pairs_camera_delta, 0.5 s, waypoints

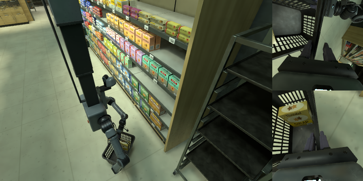R -132 836 1763, 27 8 96, 93 24 -28, 19. L -223 595 1764, -26 96 -5, -27 -12 -95, 40. Base. Camera 2005, -1 -76 -65

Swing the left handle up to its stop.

R: position x=+0 y=+0 z=+0 rotation rx=-0.2 ry=+0.6 rz=-0.1 grip=-18 | L: position x=-2 y=+3 z=-1 rotation rx=-0.1 ry=-0.1 rz=+0.0 | base forward=+0 left=+0 turn_left=+0.0
